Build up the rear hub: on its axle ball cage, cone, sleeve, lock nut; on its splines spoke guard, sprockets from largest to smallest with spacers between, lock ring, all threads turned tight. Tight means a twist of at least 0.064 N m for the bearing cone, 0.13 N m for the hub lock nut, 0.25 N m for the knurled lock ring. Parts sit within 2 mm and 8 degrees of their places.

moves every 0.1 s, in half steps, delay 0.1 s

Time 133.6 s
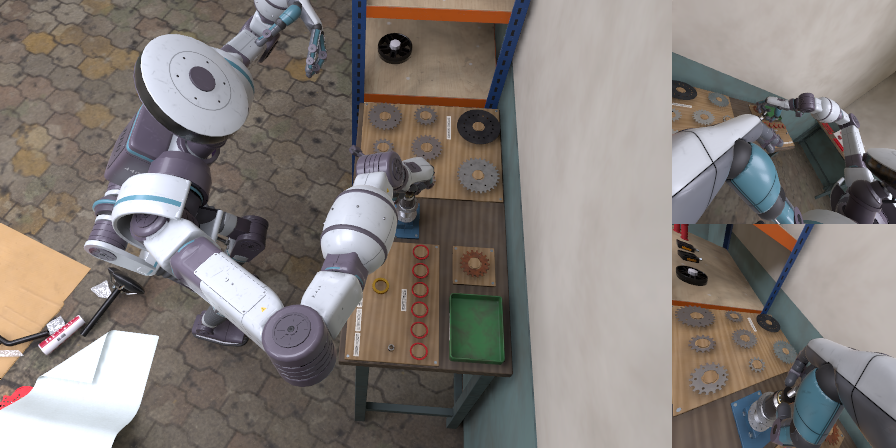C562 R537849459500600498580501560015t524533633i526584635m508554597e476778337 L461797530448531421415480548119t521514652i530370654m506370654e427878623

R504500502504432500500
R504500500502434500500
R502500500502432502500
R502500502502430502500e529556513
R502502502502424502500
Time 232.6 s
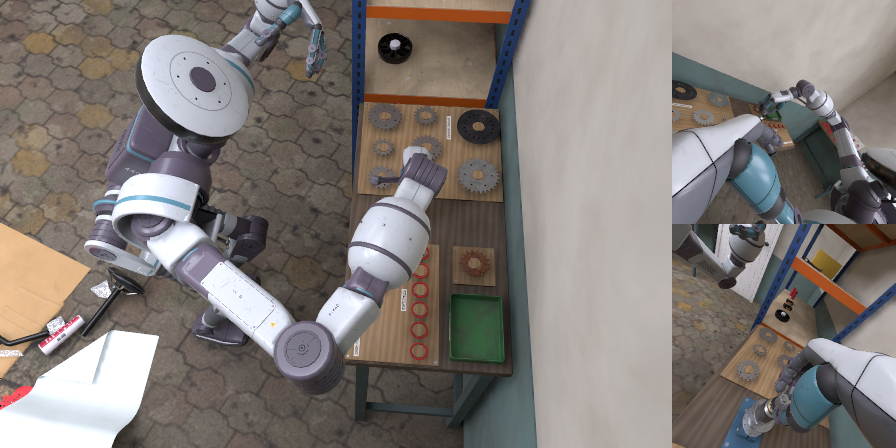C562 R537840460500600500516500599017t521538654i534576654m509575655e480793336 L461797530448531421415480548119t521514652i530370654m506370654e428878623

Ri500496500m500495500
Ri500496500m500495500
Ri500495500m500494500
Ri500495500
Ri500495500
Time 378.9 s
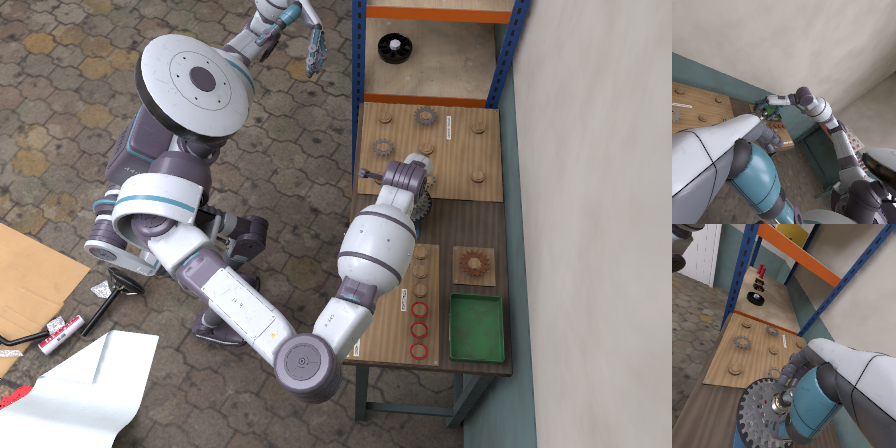C562 R537847460499600500548500588051t521522653i534591654m509596655e479801333 L461797530448531421415480548119t521514652i530370654m506370654e428878623

R500502498500494498500
R502500498500490500500
R504500498500492500500
R504502500500500500500e502492504
R502502500500506500500
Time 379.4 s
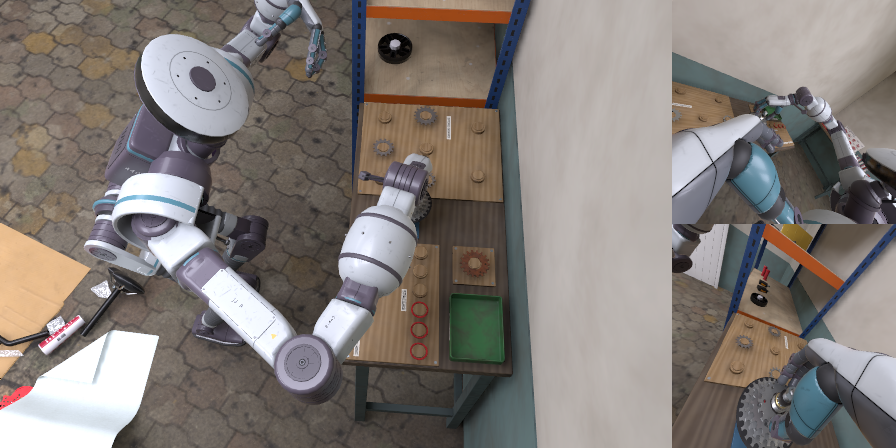C562 R538847460500600500544500590051t522522653i534591654m509595655e479802333 L461797530448531421415480548119t521514652i530370654m506370654e428878623

hold
R498502500
hold
hold
hold
R500510502
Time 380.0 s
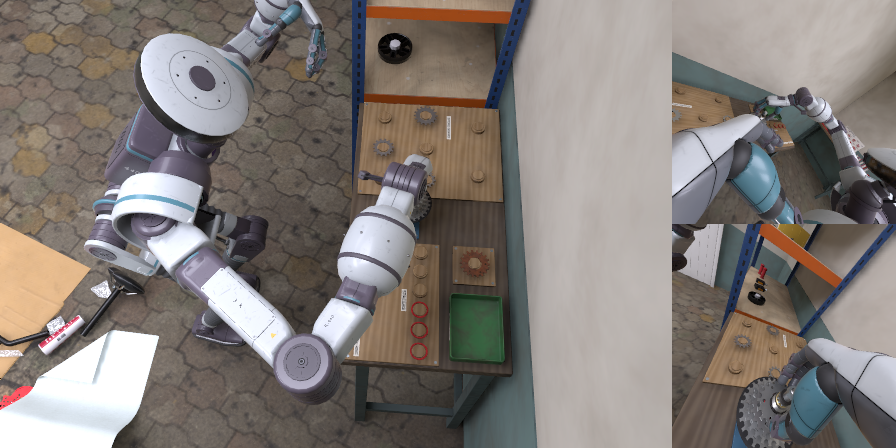C562 R538848460500600500546500589051t521522653i534591654m509595655e479801333 L461797530448531421415480548119t521514652i530370654m506370654e428878623

R500518502
R500518500
R500512500
hold
hold
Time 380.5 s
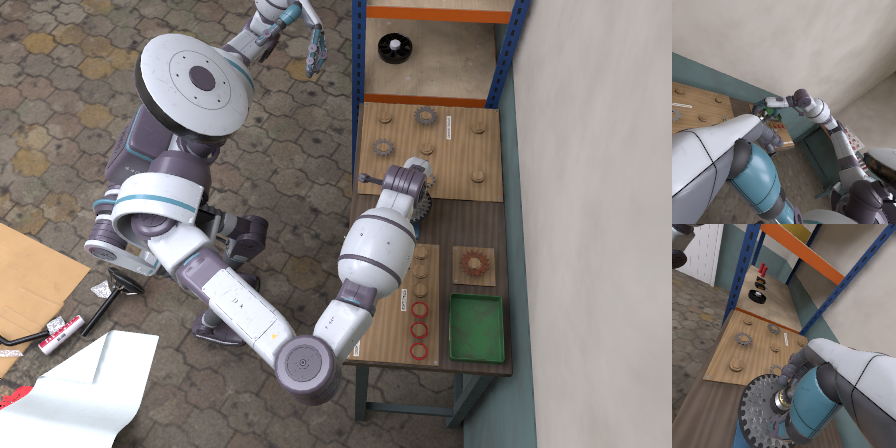C562 R538851460500600500546500589051t521522653i533591654m509595655e479803332 L461797530448531421415480548119t521514652i530370654m506370654e428878623

R500504500
hold
Rt501516497
Rt501509499i499500500m500497499
Rt500495500i500511500m500507499
Rt500485500i500518500m500514499
Rt500483500i501519500m500515500
Rt500483500i500510500
Ri500503500m500503500
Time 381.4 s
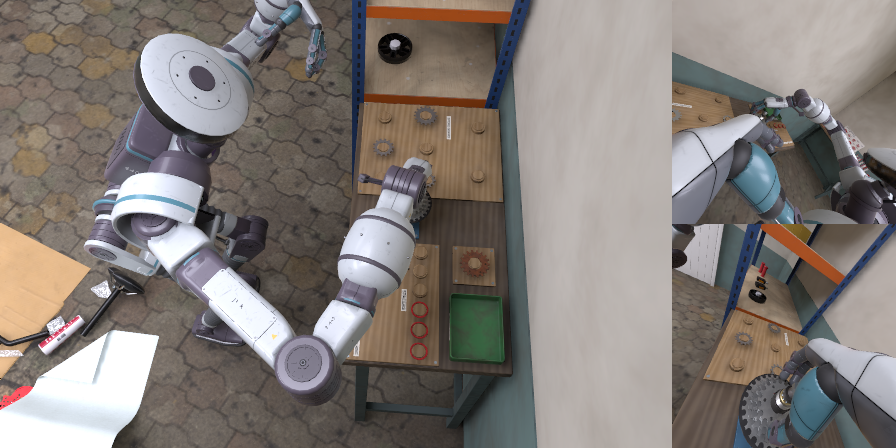C562 R538851460500600500546500589076t521511653i534607655m509607654e479803332 L461797530448531421415480548119t521514652i530370654m506370654e428878623

Rt500498500
Rt500502500
Rt500503500
hold
hold
Rt500501500
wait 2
R500498500
hold
R500496500
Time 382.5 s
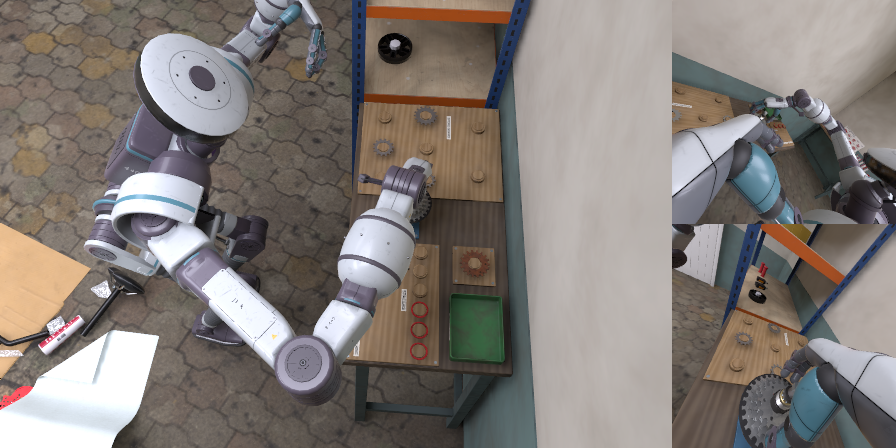C562 R538851460500600500546500589084t521505653i534610655m509610654e479803332 L461797530448531421415480548119t521514652i530370654m506370654e428878623

R500494500
R500482500
R500468500
R500448500e500472504
R500438500e499464506
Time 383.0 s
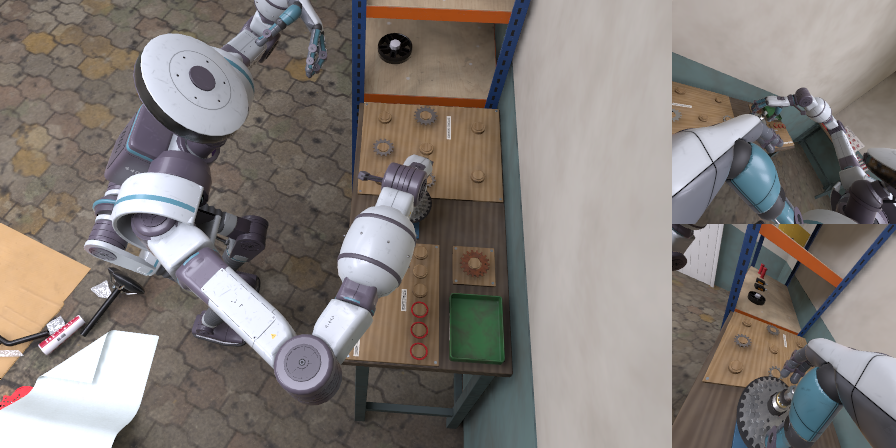C562 R538847460500600500546500589084t521505653i534610655m509610654e479802333 L461797530448531421415480548119t521514652i530370654m506370654e428878623

R500438502
R500452500
R500474500
hold
hold
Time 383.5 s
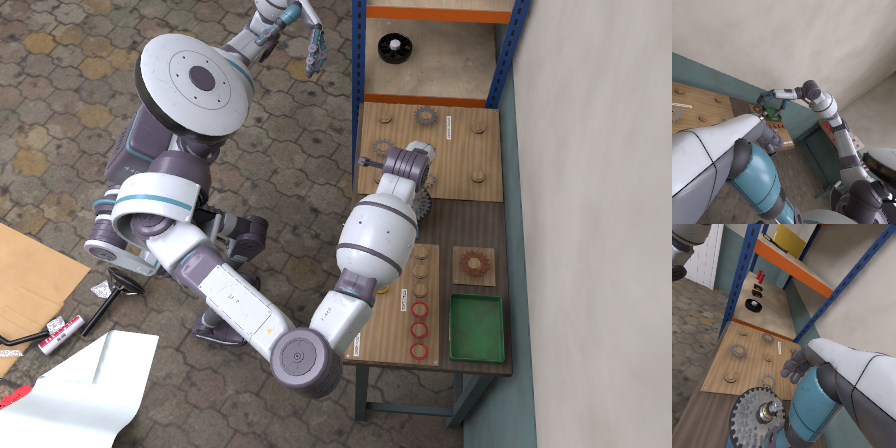C562 R538834460500600500546500589084t521505653i534610655m509610654e479795334 L461797530448531421415480548119t521514652i530370654m506370654e428878623

hold
R498486496t500502500i500498500m500498500
R499474492t500505500i500495500m500495500
R502474482500502500500t500509500i500492500m500491500
R503484470500504500500t500511500i500490500m500490500
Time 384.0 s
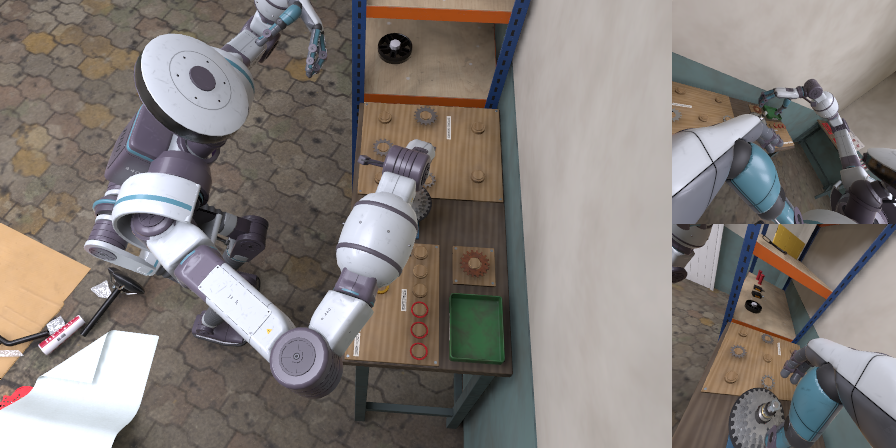C562 R538831459500600500546500589081t521507653i534609655m509608654e478794333 L461797530448531421415480548119t521514652i530370654m506370654e428878623

R502500450500512500500t500511500i500489500m500489500e465496470
R502514430500518500500t500510500i500489500m500490500e451504456
R504528416500526500500t500502500i500495500m500495500e442512449
R505542408500532500500t500502500i500496500m500497500e438520448
R505552406500534502500t500502500e434522448
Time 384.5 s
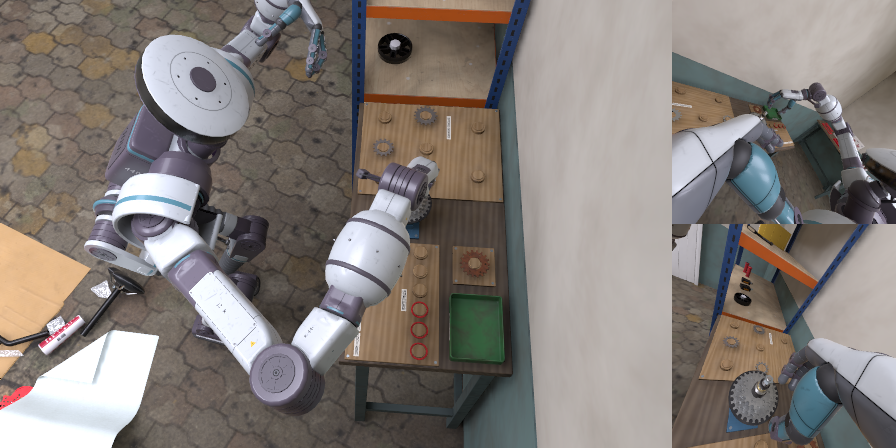C562 R538832444500600500558500582051t521521653i534593655m509593654e468795324 L461797530448531421415480548119t521514652i530370654m506370654e428878623

R503560408500534500500t500504500e433528454
R505560410498534500500t500504500i500498500m500498500e436526458
R504560412498532500500t500501500i500499500m500499500e436526460
R504560412500532500500e438528465
R504560412500534500500i500501500m500501500e437528466
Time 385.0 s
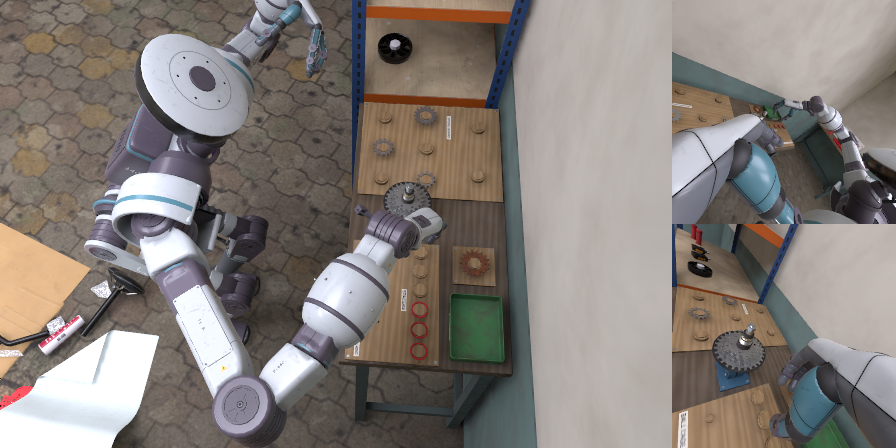C562 R540848420500600500580500560046t522524653i533591655m509591654e450802312 L461797530448531421415480548119t521514652i530370654m506370654e428878623

R503562410498534500500e443526473
R504558414498532500500e444520475
R503554422498528500500
R504544434498524500500
R502534452498516500500
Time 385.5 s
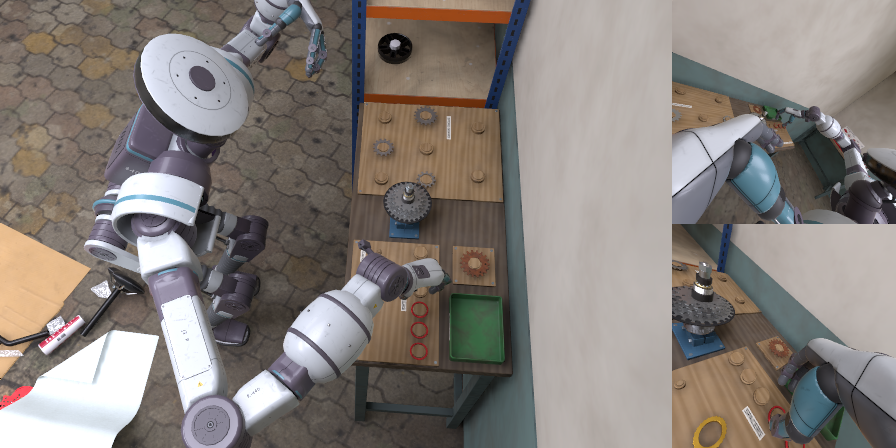C562 R541863397500600501594500534048t521524653i534592655m509592654e435809305 L461797530448531421415480548119t521514652i530370654m506370654e428878623

R502520470
R502508486
R500502496500500500500
hold
hold
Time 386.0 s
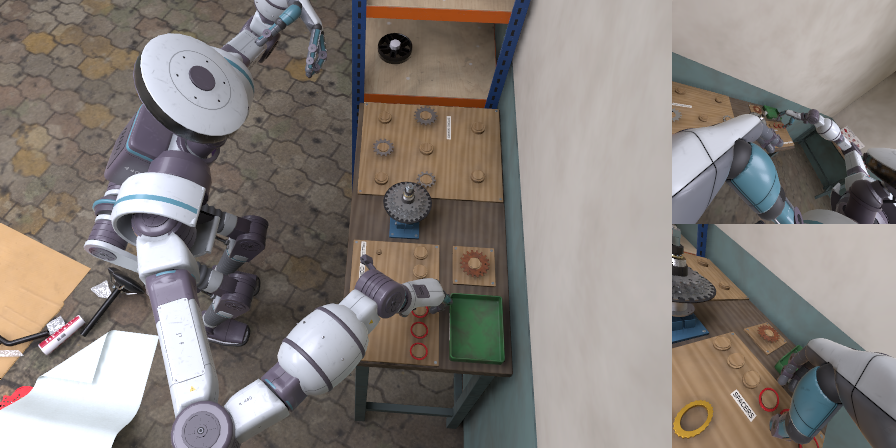C562 R541868389500600500596500527048t521524653i534592655m509592654e431811303 L461797530448531421415480548119t521514652i530370654m506370654e428878623

hold
R503508508
R508516515
R510524519
R510528515
R505532509
R502532502
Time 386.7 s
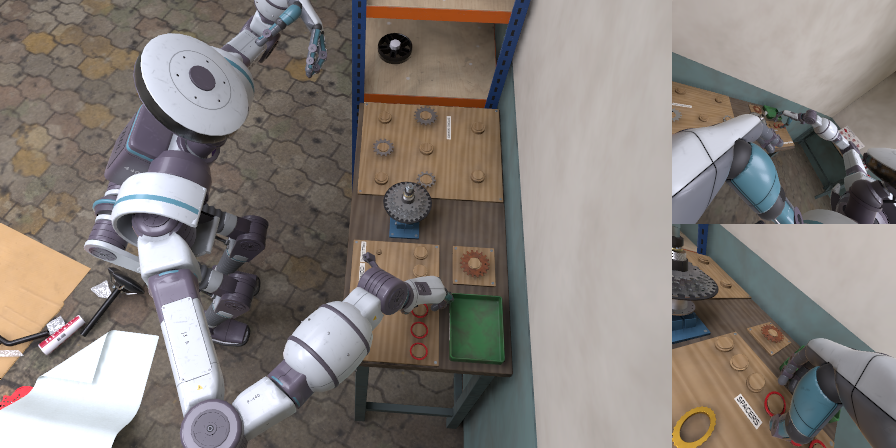C562 R543873393499600500596501527048t521524653i534592655m509592654e435813305 L461797530448531421415480548119t521514652i530370654m506370654e428878623

R500528500e502504500
R500518500
R500508500
Rt500501500
hold
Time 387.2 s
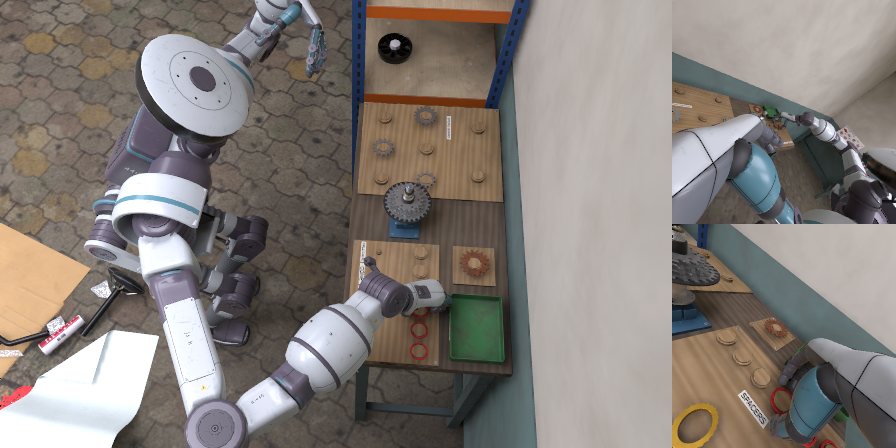C562 R543878393500600500596500527048t521524653i534592655m509592654e436814305 L461797530448531421415480548119t521514652i530370654m506370654e428878623

R500504500
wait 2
Rt500504500i500496500m500497500
Rt500505500i500495500m500495500
Ri500495500
Rt500505500i500495500m500495500
Rt500505500i500495500m500495500
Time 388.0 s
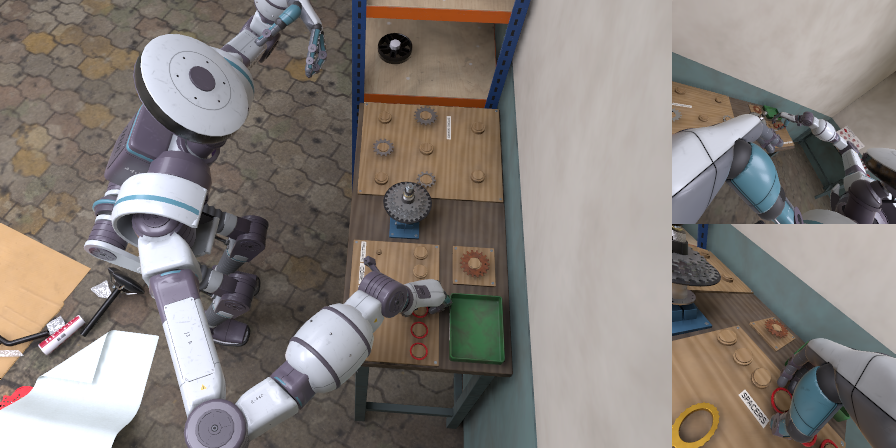C562 R543878393499600500596501527041t521526653i533588655m509588654e436814305 L461797530448531421415480548119t521514652i530370654m506370654e428878623

Rt500505500i500495500
Rt500502500i500495500m500501500
Rt501505499i500499499m500499499
hold
R500502500t501507499i500499500m500497500
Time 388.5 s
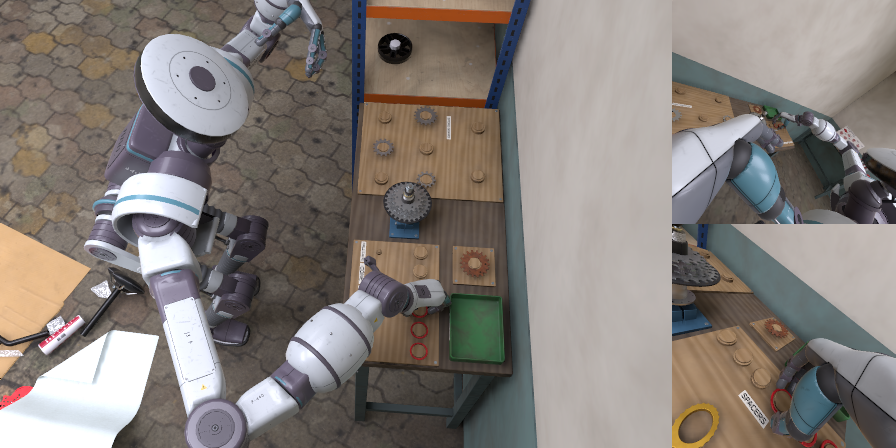C562 R543878393499600500596501527037t521527654i534583655m509585654e436814305 L461797530448531421415480548119t521514652i530370654m506370654e428878623

R500500500i500498500
R500496500
R500492500
R500490500
R500480500
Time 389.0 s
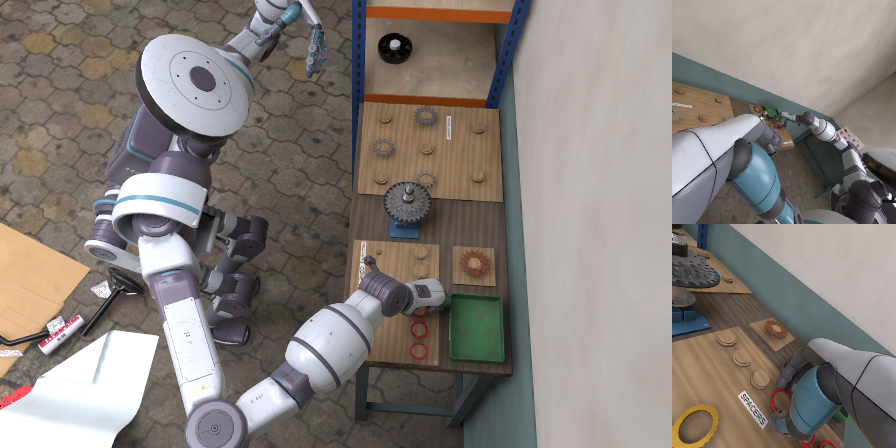C562 R543877393500600500596500527035t521528653i534584655m509585655e436814305 L461797530448531421415480548119t521514652i530370654m506370654e428878623

R500464502
R499452510
R497448524500498500500
R497448546500492500500e527472511
R494444566500488500500
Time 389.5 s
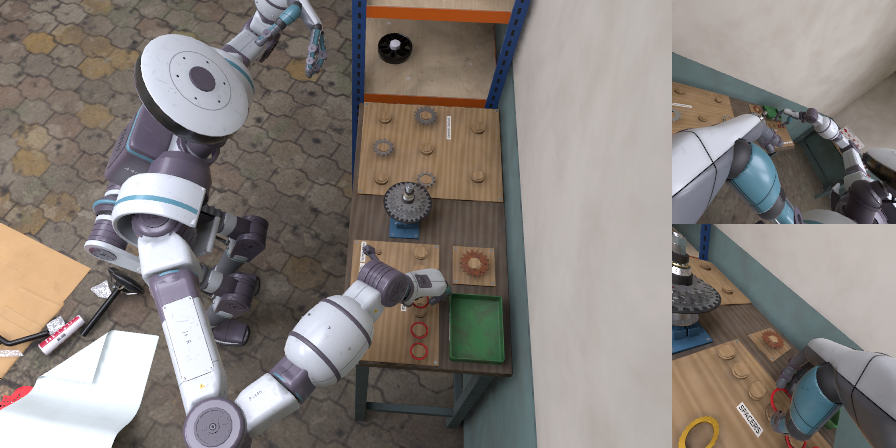C562 R542867397500600500596500528035t521528653i534584655m509585655e436811305 L461797530448531421415480548119t521514652i530370654m506370654e428878623

R495440580500484500500
R494438586500480500500
R492436588500480500500
R492434588500480500500e557460533
R492434590500480502500
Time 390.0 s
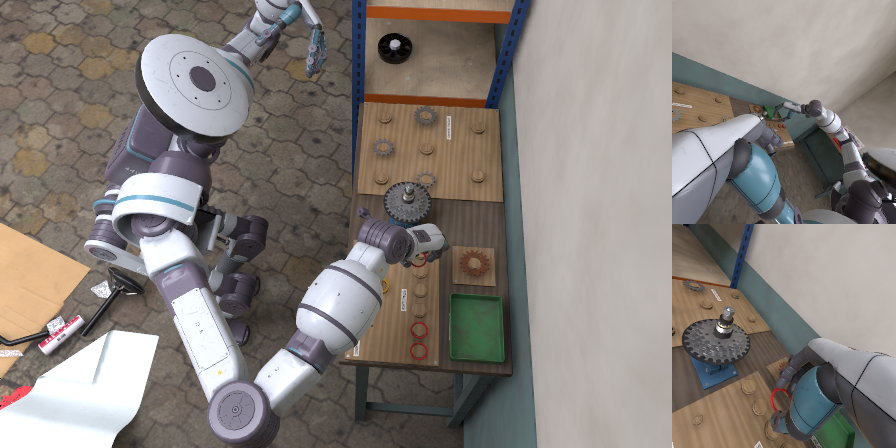C562 R540849421500600500589500545035t521528653i534584655m509585655e452802313 L461797530448532421415480548119t521514652i530370654m506370654e428878623

R493434590500480502500
R493438590502480500500
R492440590502480500500e557460549
R492448590502482500500
R492460590500484500500
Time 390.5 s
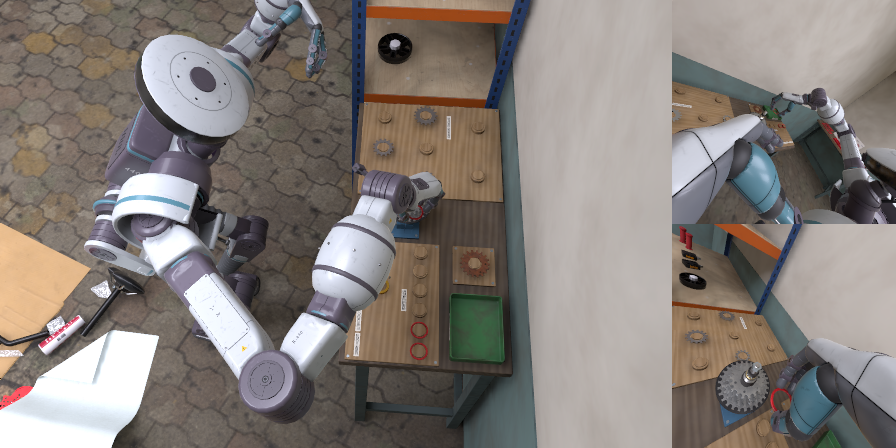C562 R539834442500600500581500559035t521528653i534584655m509585655e465794322 L461797530448532421415480548119t521514652i530370654m506370654e428878623

R493478578500486500500
R495494560
R498512538502496500500e522496521
R497532522
R499548512
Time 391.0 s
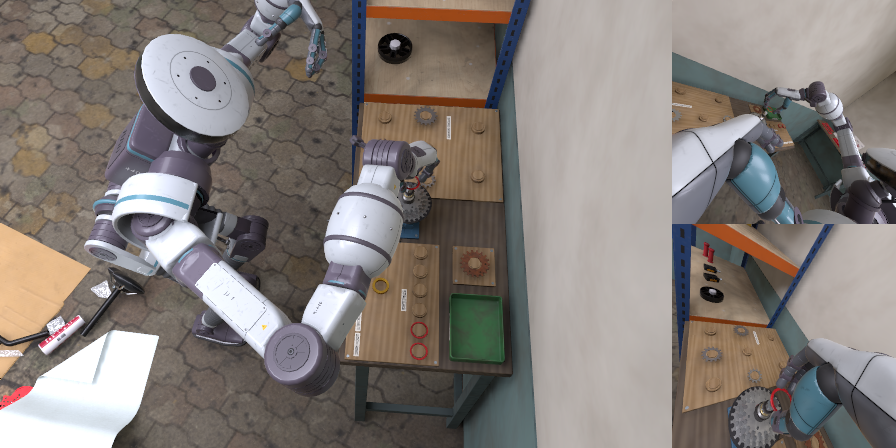C562 R537831458500600499575501566035t521529653i534584655m509585655e477789333 L461797530448531421415480548119t521514652i530370654m506370654e428878623

R500558504
R500554500
R500542498e499516494
R500526498
hold
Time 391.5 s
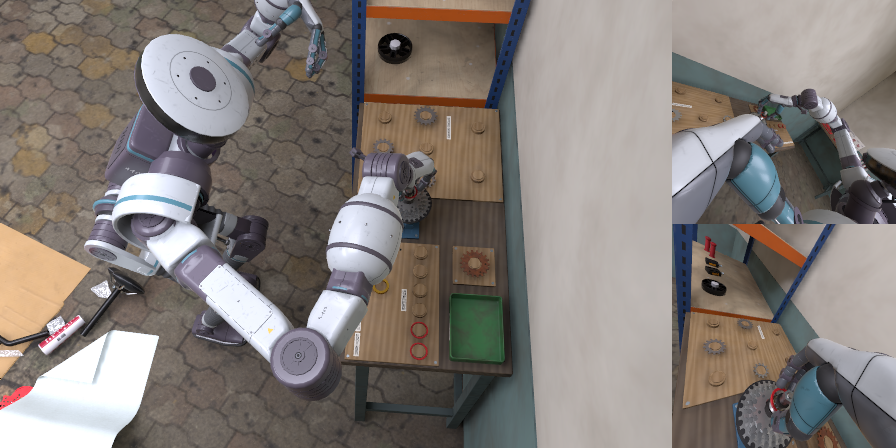C562 R537844459500600500575500566035t521529653i534584655m509585655e478795333 L461797530448531421415480548119t521514652i530370654m506370654e428878623

hold
hold
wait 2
R502510502
R502518502
R502520500
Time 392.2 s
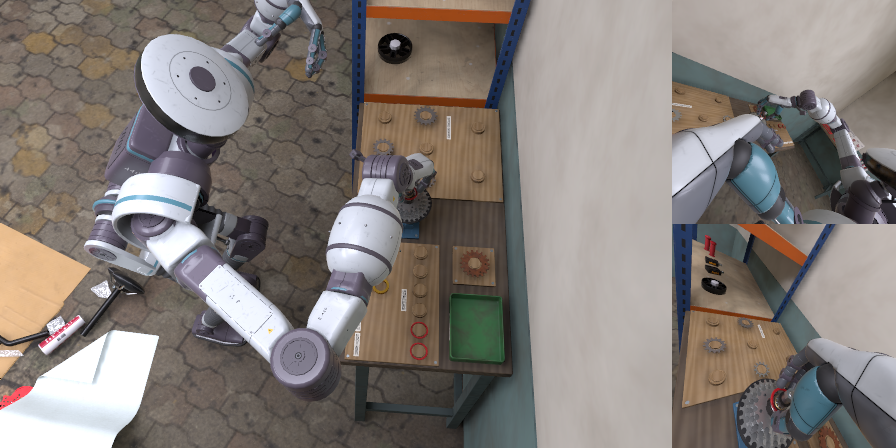C562 R537846460500600500575500566035t521529653i534584655m509585655e479796333 L461797530448531421415480548119t521514652i530370654m506370654e428878623

R502516498
R500510500
R498504500
hold
R498502496
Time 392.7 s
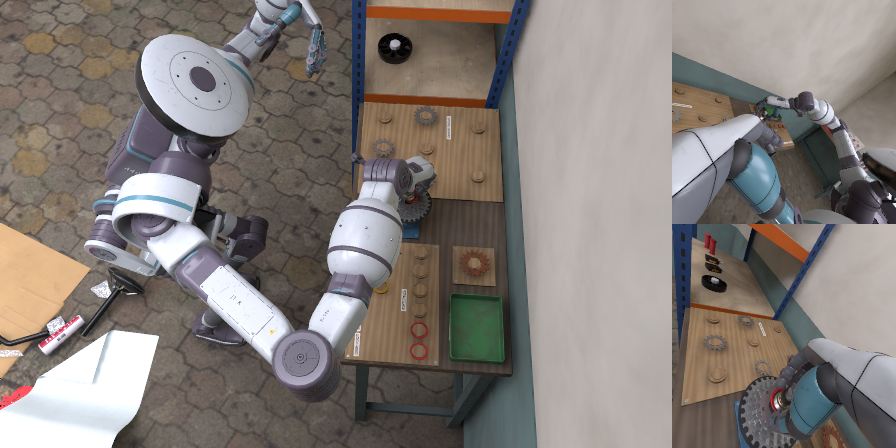C562 R537849459500600500575500566035t521528653i534584655m509585655e479798333 L461797530448531421415480548119t521514652i530370654m506370654e428878623

hold
hold
R500502502
R500504502
R500506502
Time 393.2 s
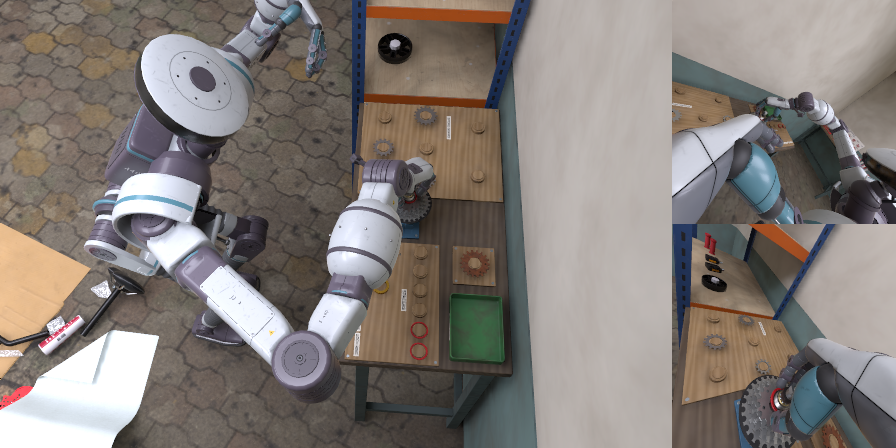C562 R537849459500600500575500566035t522529653i534584655m509585655e478798333 L461797530448531421415480548119t521514652i530370654m506370654e428878623

R500506500
hold
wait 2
R500502500
R500504500
hold
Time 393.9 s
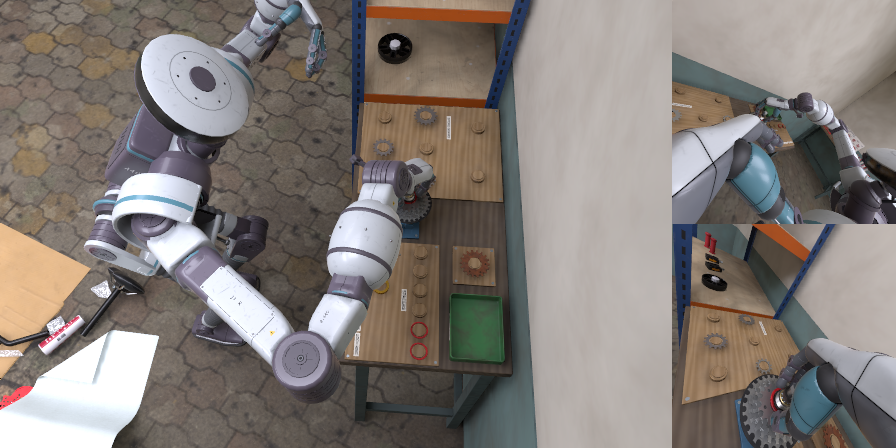C562 R537850459500600500575500566035t522529653i534584655m509585655e479799333 L461797530448531421415480548119t521514652i530370654m506370654e428878623

hold
Rt500502500i500498500m500499500
Rt500499500i500499500m500499500
Ri500501500m500501500
Rt500499500
Ri500502500m500502500
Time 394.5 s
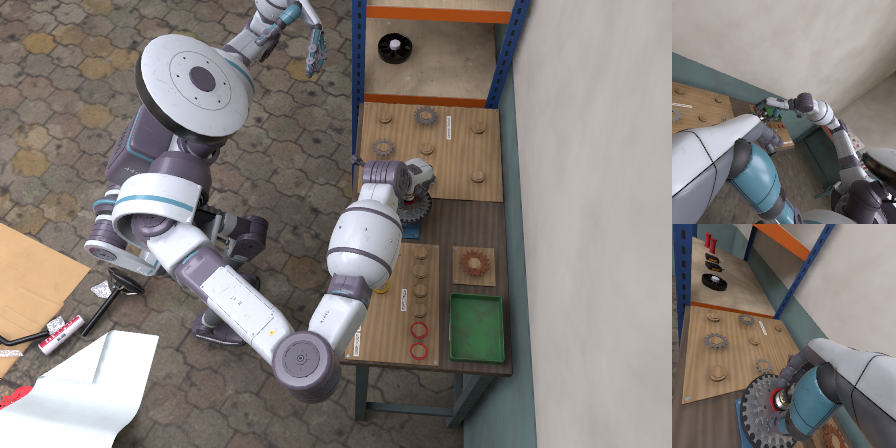C562 R537850459500600500575500566038t521527654i534585655m509585655e479799333 L461797530448531421415480548119t521514652i530370654m506370654e428878623

Rt500499500i500502500m500502500
Rt500495500i500506500m500507500
Rt500490500i500512500m500511500
Rt500486499i499516499m500515499
Rm500513499
Rt500497499i499504499m500510499
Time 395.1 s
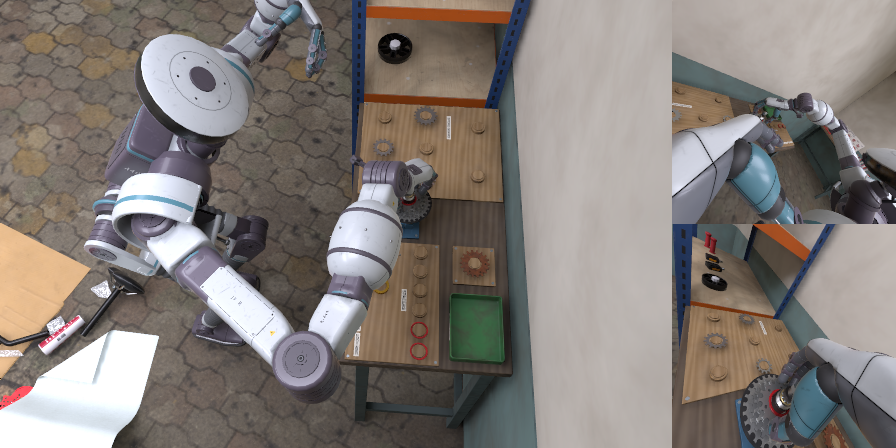C562 R537850459500600500575500566062t521516653i534599654m509599654e479799333 L461797530448531421415480548119t521514652i530370654m506370654e428878623

Rt500503500i500498500m500501500
Rm500496501
Rm500494501
R502498500
R502496500
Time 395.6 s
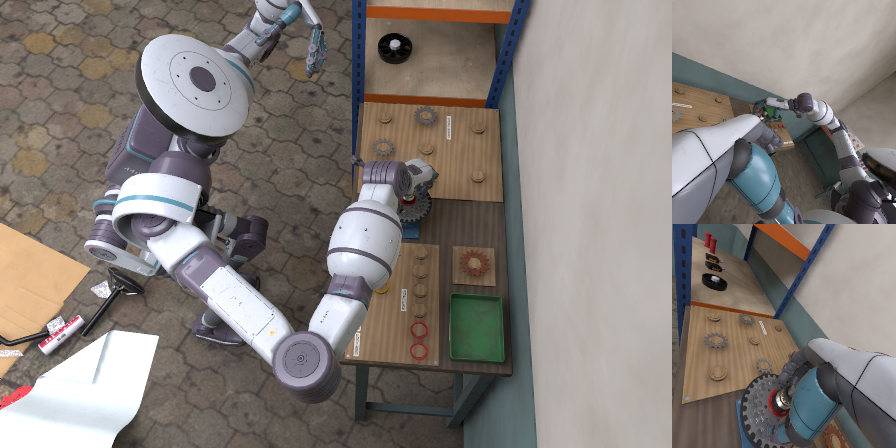C562 R537850459500600500575500566061t521517653i533599654m509600655e479799333 L461797530448531421415480548119t521514652i530370654m506370654e428878623

R500486500
R500472500
R500458500e496476500
R500446502e496468504
R500440502e497466506
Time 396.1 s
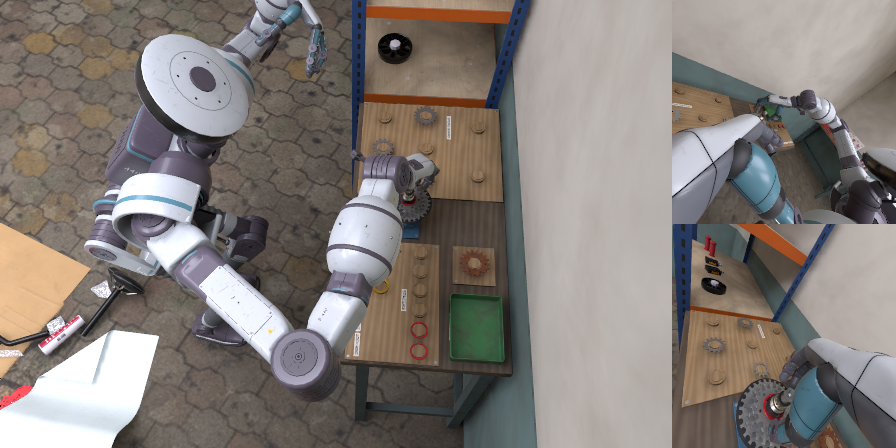C562 R537844459500600500575500566061t521518653i533599654m509599655e478796333 L461797530448531421415480548119t521514652i530370654m506370654e428878623

R500438502
R501446506
R504458515
R509476529
R513492548500498500500e532488538
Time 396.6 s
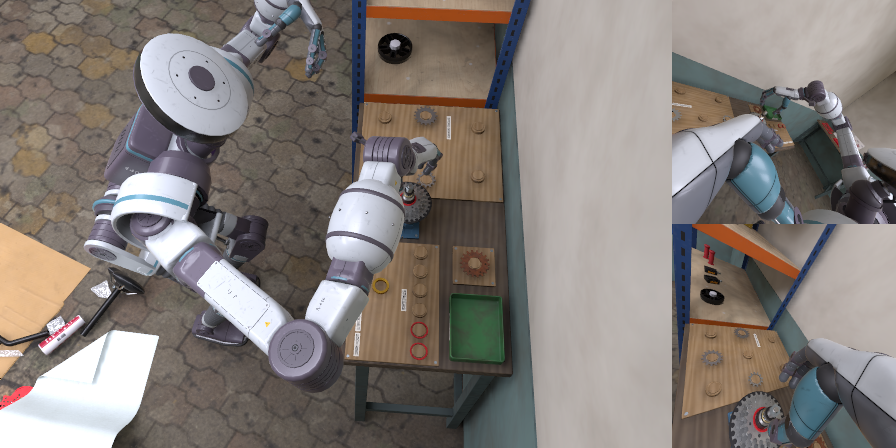C562 R538830461500600500575500566061t521518653i533599654m509599655e479789335 L461797530448531421415480548119t521514652i530370654m506370654e428878623

R516510568500496500500e544490553
R520524587500494500500e555498567
R523538597500492500500e561510578
R525548600500492498500e559516579
R523550597500492498500e555520579
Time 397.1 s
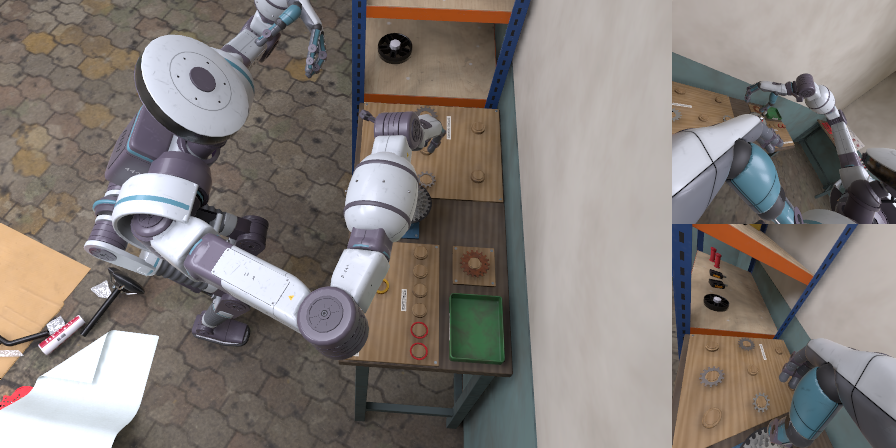C562 R543835482499600499572501570061t521518653i533599654m509599655e491788351 L461797530448532421415480548119t521514652i530370654m506370654e428878623

R521552595500492498500e549522580
R523554595502492498500e547526582
R523556597502492498500e544530586
R523554597502492498500e540530587
R523556597502492498500e536536587
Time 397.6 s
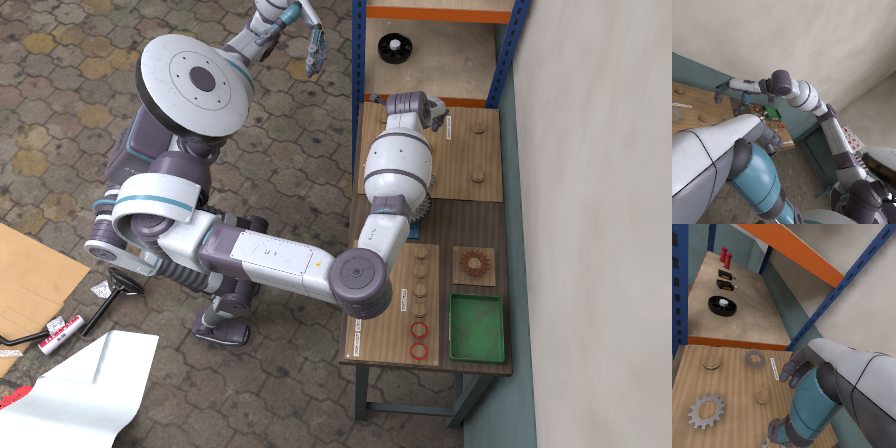C562 R549849508499600499567501575061t521518653i533599654m509599655e505793373 L461797530448532421415480548119t521514652i530370654m506370654e428878623

R523552595500492498500e532532590
R523554595500492498500e527534592
R522550591502492498500e522532587
R521546581502494498500
R517536562502496498500
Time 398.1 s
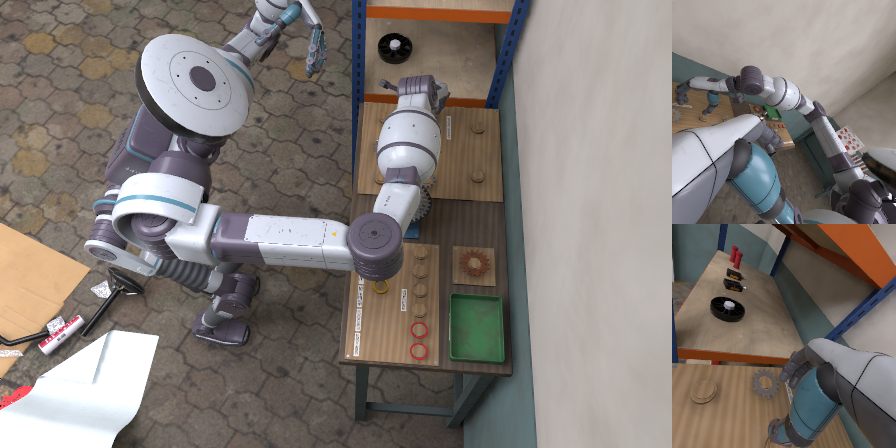C562 R555863533499600499561501579061t521518653i533599654m509599655e513802398 L461797530448532421415480548119t521514652i530370654m506370654e428878623

R511524544
R505514523
R503504508
hold
hold
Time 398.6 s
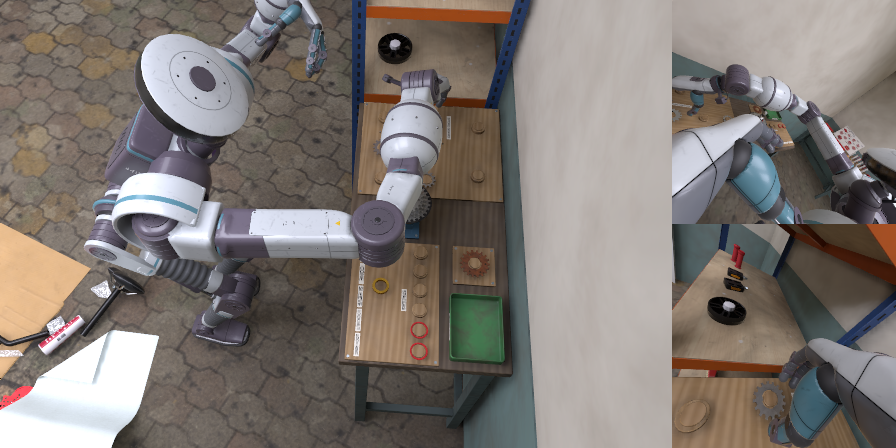C562 R557867541499600500560501580061t521518653i533599654m509599655e515807408 L461797530448532421415480548119t521514652i530370654m506370654e428878623

hold
hold
R499510510
R498518518
R498528520
R500532516e502510518
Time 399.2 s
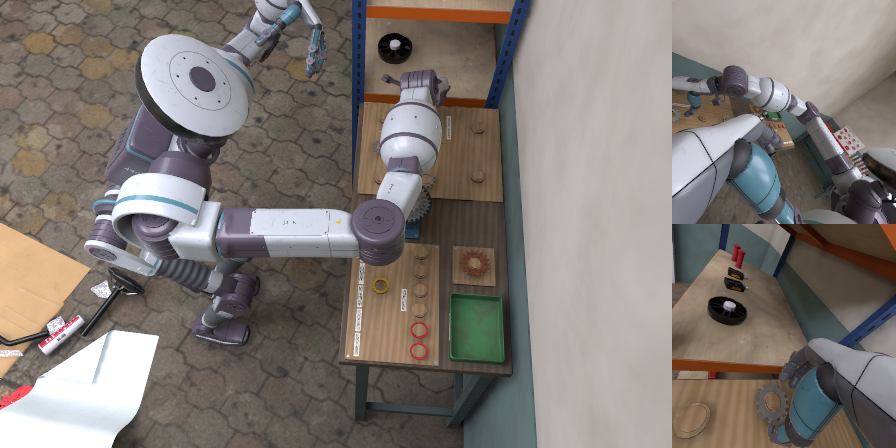C562 R557870544500600500560500580061t521518653i533599654m509599655e515808410 L461797530448531421415480548119t521514652i530370654m506370654e428878623

R501530510
R500522502
R498512500
R500504500
hold
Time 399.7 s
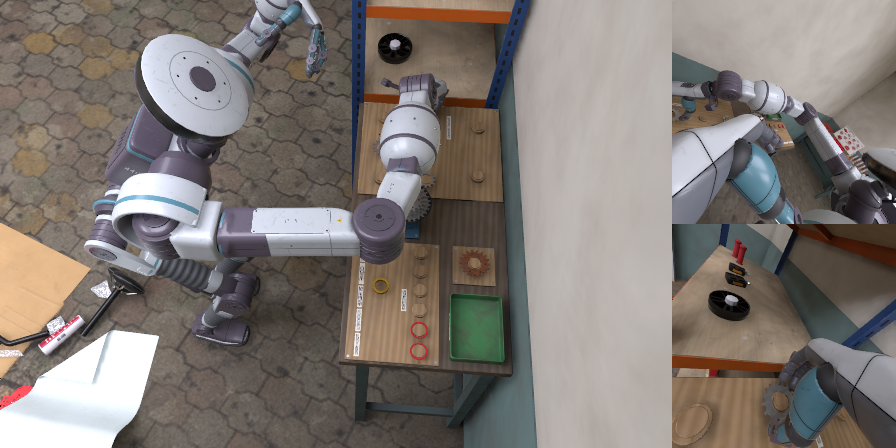C562 R557876545500600500560500580061t521518653i533599654m509599655e515811412 L461797530448531421415480548119t521514652i530370654m506370654e428878623

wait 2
Rt500503500i500497500m500496500
Rt500506500i500493500m500493500
Rt500509500i500490500m500490500
Rt500511500i500489500m500500499
Rt500510500i500489500
